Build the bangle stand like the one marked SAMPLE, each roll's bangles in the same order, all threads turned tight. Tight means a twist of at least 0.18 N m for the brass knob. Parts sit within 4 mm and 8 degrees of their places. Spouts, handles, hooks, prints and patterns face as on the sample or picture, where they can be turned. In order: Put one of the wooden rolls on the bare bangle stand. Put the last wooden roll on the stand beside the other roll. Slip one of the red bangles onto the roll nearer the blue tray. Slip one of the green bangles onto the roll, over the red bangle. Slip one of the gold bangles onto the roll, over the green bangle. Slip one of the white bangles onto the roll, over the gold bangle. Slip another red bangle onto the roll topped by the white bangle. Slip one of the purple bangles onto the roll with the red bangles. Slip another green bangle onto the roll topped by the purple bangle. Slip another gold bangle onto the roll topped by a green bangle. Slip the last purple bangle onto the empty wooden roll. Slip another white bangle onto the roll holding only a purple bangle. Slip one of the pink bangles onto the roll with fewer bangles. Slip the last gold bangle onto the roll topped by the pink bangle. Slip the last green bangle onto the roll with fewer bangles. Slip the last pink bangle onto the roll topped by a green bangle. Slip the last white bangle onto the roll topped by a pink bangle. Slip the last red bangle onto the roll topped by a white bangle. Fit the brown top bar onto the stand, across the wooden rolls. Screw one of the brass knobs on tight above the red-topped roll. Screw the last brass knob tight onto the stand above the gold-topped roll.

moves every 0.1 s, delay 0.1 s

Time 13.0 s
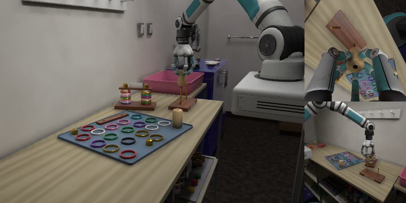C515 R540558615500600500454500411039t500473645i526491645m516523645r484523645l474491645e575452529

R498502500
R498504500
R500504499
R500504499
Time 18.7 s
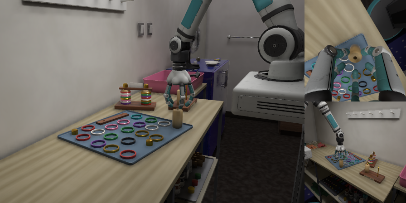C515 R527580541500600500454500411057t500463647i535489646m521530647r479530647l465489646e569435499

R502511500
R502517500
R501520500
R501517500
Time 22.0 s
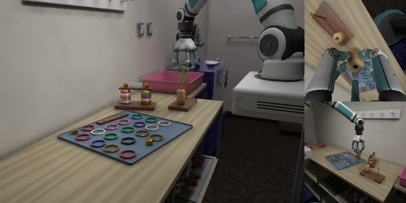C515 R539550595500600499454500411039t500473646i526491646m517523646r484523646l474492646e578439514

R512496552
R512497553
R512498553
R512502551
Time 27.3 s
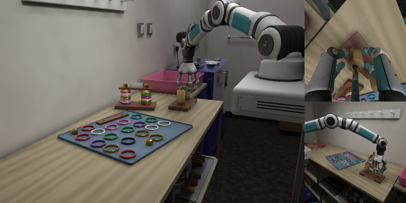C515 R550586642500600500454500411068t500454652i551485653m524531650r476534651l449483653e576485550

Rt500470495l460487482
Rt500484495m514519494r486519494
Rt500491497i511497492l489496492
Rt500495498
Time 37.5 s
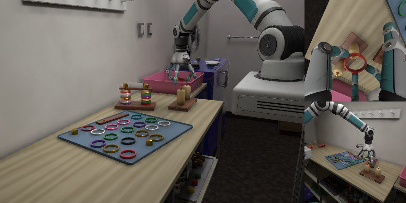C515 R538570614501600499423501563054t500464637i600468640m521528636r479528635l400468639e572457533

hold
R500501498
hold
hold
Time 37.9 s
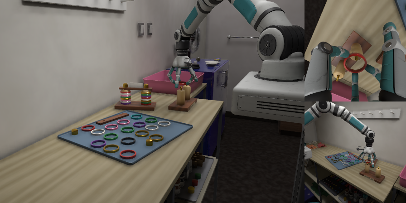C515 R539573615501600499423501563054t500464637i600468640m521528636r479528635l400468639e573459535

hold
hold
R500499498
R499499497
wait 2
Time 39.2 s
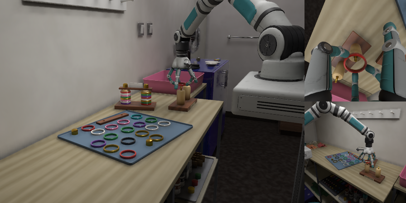C515 R538576615501600499423501563054t500464637i600468640m521528636r479528635l400468639e572459535

R500528499
R500530499
R501530499
R501528499
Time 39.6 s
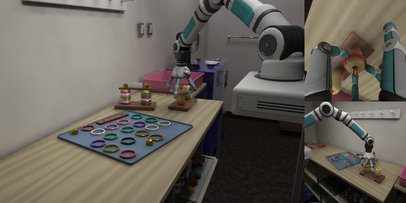C515 R538589615501600499423501563054t500464637i600468640m521528636r479528635l400468639e570466539

R501524499
R500518499
R500511499
R501504499
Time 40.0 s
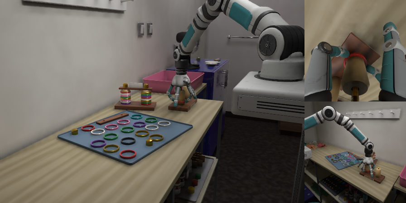C515 R538599615501600499423501563054t500464637i600468640m521528636r479528635l400468639e569472542

hold
hold
hold
R500500499t500503499i500500499m499498500r501499500
R500501499t500501500i500500499m500499500
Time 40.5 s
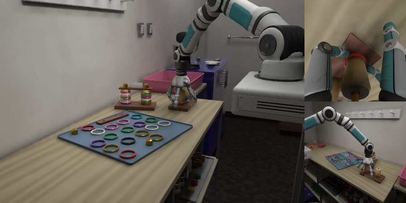C515 R538599615501600499423501563054t500464637i600468640m521528636r479528635l400468639e569473542

R500501499t500500501i501500500m500500501r500500501
Rt500499501i501500500m500501501r499500501
R500490499m501501501r499501501
R500476499m501501502r499501502
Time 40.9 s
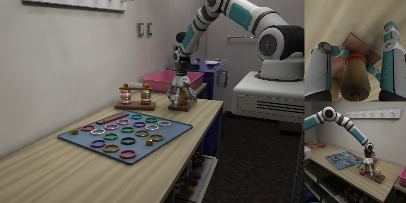C515 R538600615501600499423501563057t500462638i601468639m521529637r479528637l400468639e569473542

R501460499t500497503m502502503r498502503
R500450497500499500500t500498503i504498497m501502503r499502504l496499497
R494448490t500499502i508497494l492497494
R487454480500498500500t500501500i510496492r500501501l490497493
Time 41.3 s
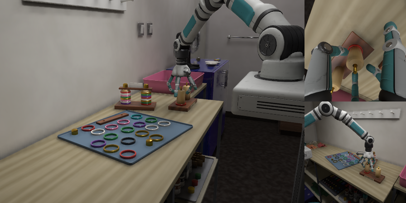C515 R538582615501600500422501563062t500460641i602467638m523532640r477531640l398467638e571464538

R478468469500495500500i508497493l492497494
R472481461500492500500i505498495l495498496
R468492457499491500500i503499497l498499498
R468497456499491500500
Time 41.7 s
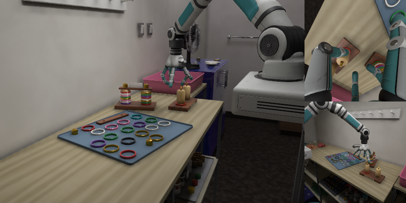C515 R527570601501600500417501556062t500461641i611464631m523532641r477531641l389464631e569453527

R469502456500491500500l499500499
R469504456500491500500
R469509456499491500500
R470513457499491500500
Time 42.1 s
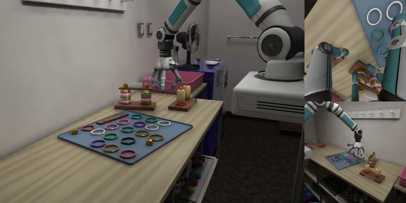C515 R513572582501600500410501544062t500461641i612464630m523532641r477531641l388464630e563448518

R472521460500491500500
R474528465500491501500
R480537472500492501500
R486541480500494501500
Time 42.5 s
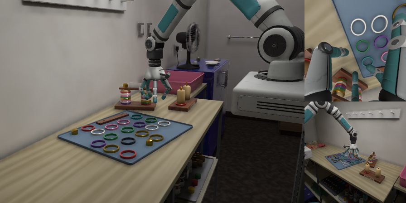C515 R501582566501600500405501532062t500461641i612464630m523532641r477531641l388464630e555450514

R493537488
R497528495499499500500
R500518498
R501511500
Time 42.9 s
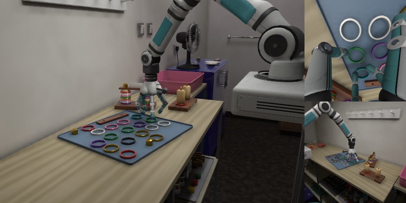C515 R497597561502600499404502528062t500461641i612464630m523532641r477531641l388464630e548458516

R501505500
hold
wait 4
R502499501
hold
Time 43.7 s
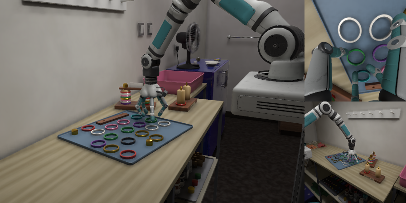C515 R497600561501600499404502528062t500461641i612464630m523532641r477531641l388464630e547460517

hold
hold
R500505499
R500511499
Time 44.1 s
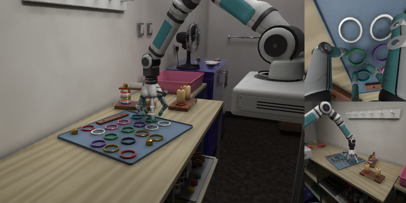C515 R498600562501600499404501528062t500461641i612464630m523532641r477531641l388464630e547460517

R500513499
R500511500
R501510500
R501508500
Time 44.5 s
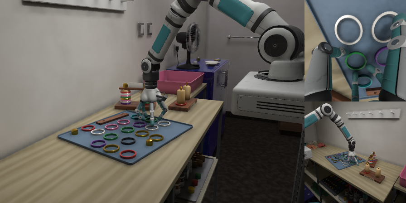C515 R497605561502600499404502528062t500461641i612464630m523532641r477531641l388464630e545463519

R501504500
hold
R502503499500500500500
hold
Rm500501501r500501501
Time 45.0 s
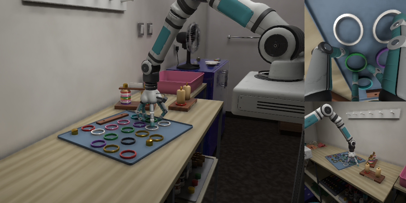C515 R497606562501600500404501528061t500461641i612464630m523531640r477531640l388464630e544464519

Rt500502498m498499498r501499498
R501504499t500506494m496496494r503496494
R501505499t500509493m494493493r505493493
R501505500t500504496m497496495r503496495
R501504500t500502502m500499501r501500501l501500500
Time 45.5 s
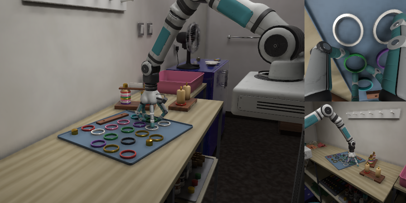C515 R497607561501600499404501528054t500464636i612464630m520529636r479528636l388464630e544465519

Ri495502504r501500502l504501504
R500502500t500502503i494502505l506502505
R500500500i494502505m499498500r501499500l506502505
R500494500i495501504l504501503
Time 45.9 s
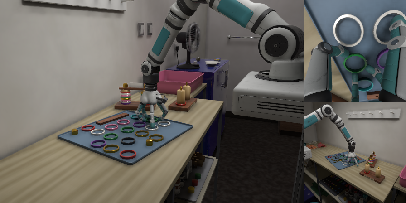C515 R498607561502600499404502528055t500463637i608465633m521529637r480528636l390464632e544465519

R501485500t500504498i495502504m498497498r502497498
R502474500t500505497i495502504l497499498
R504462503
R507454508500501501500
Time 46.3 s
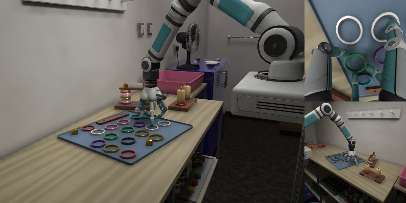C515 R497602562501600500404501528054t500464638i603467637m521528636r480528636l398467638e546461518

R512452515500503500500
R517455521500505500500
R521461527500505500500
R525468532500505500500
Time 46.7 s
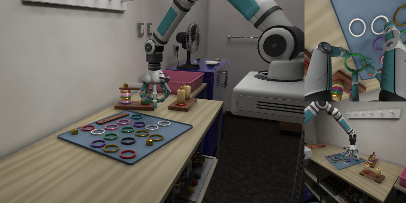C515 R502582567501600500405501532054t500464638i601468639m521528636r480528636l395466636e555450514

R528475536500505500500
R530480538500505499500
R531485540500505499500
R532489540500505500500
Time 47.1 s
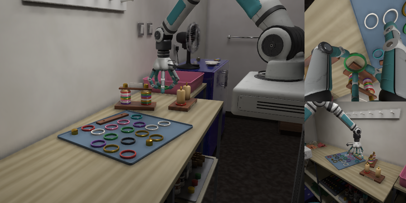C515 R514570582501600500408501538054t500464638i601468639m521528636r480528636l395466636e563447517

R532492541500505500500
R532494541500505500500
R532497540501504500500
R531501538501503500500
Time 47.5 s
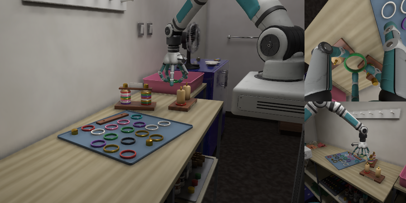C515 R527567600500600499411501545054t500464638i601468639m521528636r480528636l395466636e569451525

R524508531
R517514522500501499500
R509514510
R503510502501501500500
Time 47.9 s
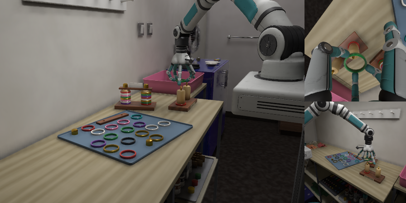C515 R538570614501600499412501548054t500464638i601468639m521528636r480528636l395466636e572457533

R500505498
hold
hold
hold
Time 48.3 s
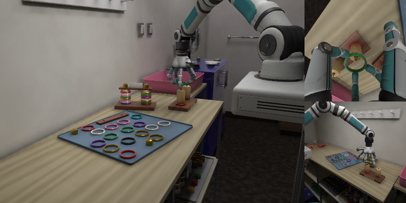C515 R539574615501600499413501549054t500464638i601468639m521528636r480528636l395466636e572459534

R501499499
hold
hold
R500499498
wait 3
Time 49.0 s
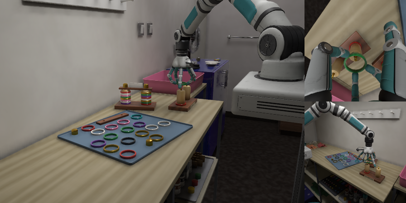C515 R539574615501600500413501549054t500464638i601468639m521528636r480528636l395466636e572459534

hold
hold
R501499499
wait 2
R500507499
R499517500
R499525500
R500529500
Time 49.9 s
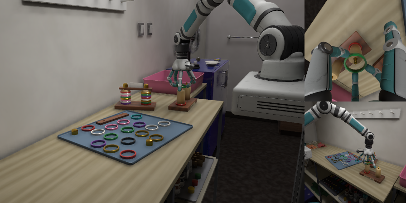C515 R538579615501600499413501549054t500464638i601468639m521528636r480528636l395466636e572461536

R501530499
R501530499
R501528499
R500524499
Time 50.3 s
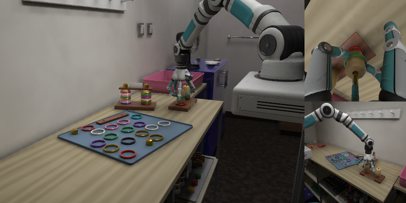C515 R538592615501600499413501549054t500464638i601468639m521528636r480528636l395466636e570467540

R500517499
R501511498
R501504499
hold
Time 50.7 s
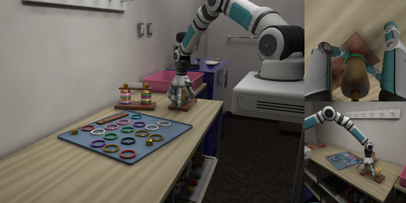C515 R538599615501600499413501549054t500464638i601468639m521528636r480528636l395466636e569472542

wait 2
R500500498t500502499m499499500r500499500
R500501499t500499500m500499500r500499500l499500500
R501502499t500500501m500500501r500500501
R501500499m501501501r500501501
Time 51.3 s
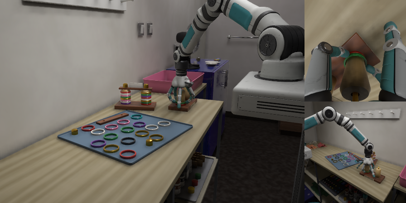C515 R538600615501600500413501549055t500463638i601468639m521529637r479528636l395466636e569473542

R501489499t500500501m501501502r499501502l500500501
R500475499t500499502m501501502r499501502
R500458499m501502503r499501503
R500449495500499500500i506498496r499502502l497499497
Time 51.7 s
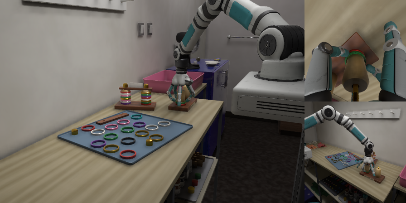C515 R538595615501600500413501549058t500462640i601468639m522530639r478530638l395466636e569470541

R495454480500498500500t500499500i509497493l495498496
R489466464500496500500i509497493l493497494
R485479454500490500500i504499496l493498494
R485489451499484500500i504499497l496499496
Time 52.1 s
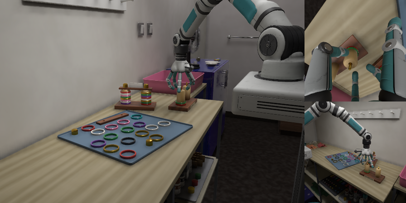C515 R536577607501600500411500546061t500461641i608465634m523532641r477531640l393465635e571456531

R486495451499482500500i504499496l497499497
R486497453500481500500l497499497
R486498454500481500500i503499497
R486498454499481500500
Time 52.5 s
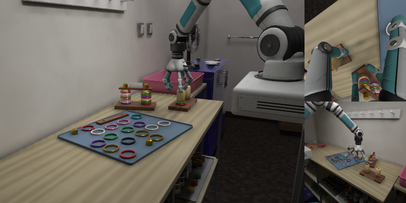C515 R529574587501600500402501522062t500461641i611464631m523532641r477531640l390464632e569446520

R486499455499481500500l497499497
R486500455500481500500l497499497
R486501454500481500500
R487501454499481500500
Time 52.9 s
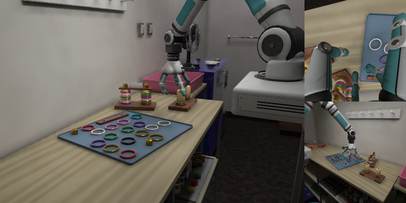C515 R522574567501600501400501493062t500461641i613464629m523532641r477531640l389464631e568440510

R487502455499481500500
R486503455500480500500
R487505455500480500500
R487506455499481500500
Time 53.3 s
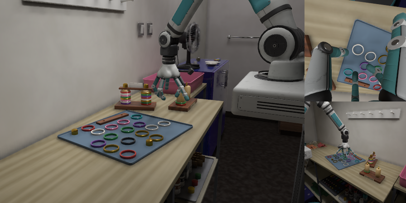C515 R516575548501600501407502464062t500461641i613464629m523532641r477531640l388464630e566437501

R487508456499481500500
R487510456499481501500
R487513457499481501500
R487517457499482500500
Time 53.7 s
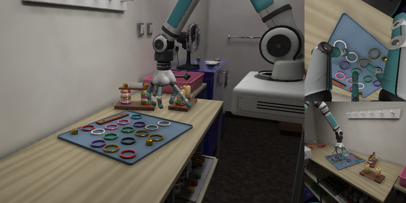C515 R509579528501600501421502439062t500461641i613464629m523532641r477531640l388464630e562436494

R488525460500485500500
R490531464500488501500
R494532475499493501500
R498528488
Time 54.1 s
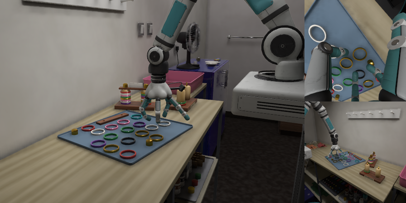C515 R504590511501600502438502422062t500461641i613464629m523532641r477531640l388464630e552440489

R500519497
R501511500
R501505500
R501501500500500500500
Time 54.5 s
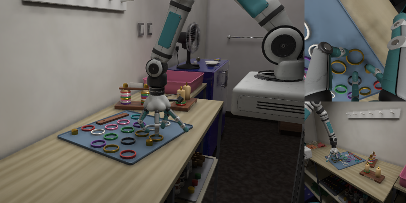C515 R503599507501600501439501421062t500461641i613464629m523532641r477531640l388464630e546446490

hold
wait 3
R501499501
R502499502
hold
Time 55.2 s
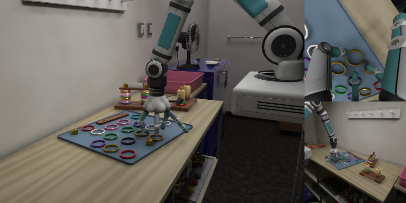C515 R502600507501600501439501421062t500461641i613464629m523532641r477531640l388464630e545446490

R501499501
hold
hold
R500505500
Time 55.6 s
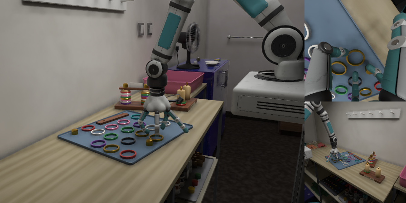C515 R503600508501600501439501421062t500461641i613464629m523532641r477531640l388464630e545446491

R499511500
R500513500
R501511501
R501510501
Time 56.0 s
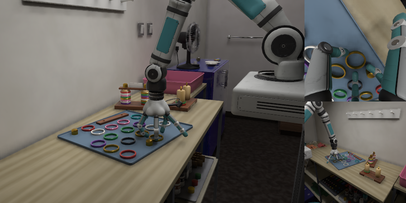C515 R502604508501600501439501421062t500461641i613464629m523532641r477531640l388464630e542449492

R501508500
R501504500
hold
Rr500501501
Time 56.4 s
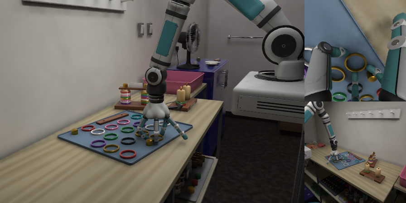C515 R502606508501600501439501421061t500461640i613464629m523531640r477531640l388464630e540451492

hold
R501503500t500503498m499498498r501499498l499500499
R501504500t500506494m497496494r503496494
R501505500t500510493m495493493r505493493
R501504500t500504496m497496495r503496495l498499498
R501503500t500502502i499500501m499500501r500500501l498499498
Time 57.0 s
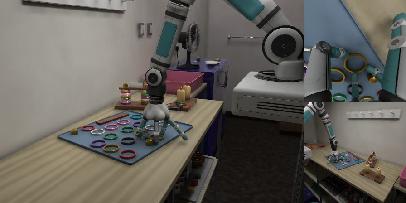C515 R502608508501600501439501421054t500464636i613464629m521528635r480528635l390464631e540452493

R501503500i495501505m499499502r501499502l501500501
R501502499t500502503i494502505l503501503
R500499499i494502505l504501503
R500494499i495501504l504501503
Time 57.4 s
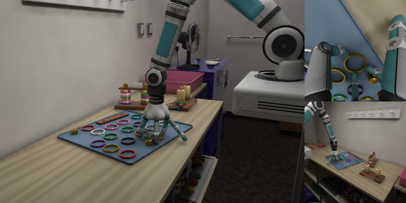C515 R502607508501600502439502421055t500463637i609465633m520528636r479528636l390464632e540451493

R501485500t500504498i494502504m498498497r502497497l503501502
R502474501t500505497l505502503
R504462506l505502504
R505455513t500504498i498501501l504501503
